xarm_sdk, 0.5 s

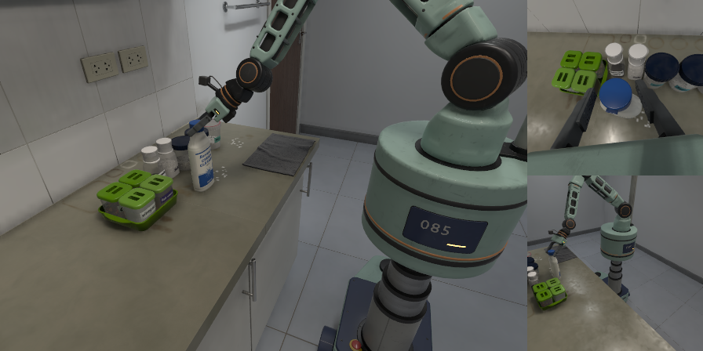R 104 -659 196, 25 -72 -65, -94 -33 0, 58. Camera 776 -162 537, -79 -33 -52, -39 92 0
arm.set_servo_cartesian([104.2, -659.0, 195.6, 180.0, -49.7, -70.7])
arm.set_gripper_position(619)

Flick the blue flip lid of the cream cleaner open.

arm.set_servo_cartesian([103.5, -642.9, 194.6, 178.5, -56.5, -76.2])
